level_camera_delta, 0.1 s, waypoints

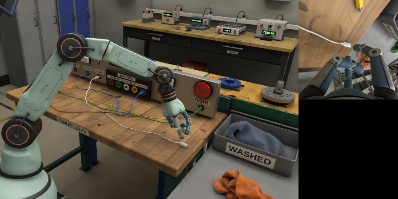R 152 573 918, 36 91 -22, 76 -42 -49, 34, tips 0 29 103, 20 11 147, -20 11 146. Base. Camera 1485, 2 42 91, 100 -4 0

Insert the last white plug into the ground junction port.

R498536500500498501499t500500500i500500500m500500500 B500500500
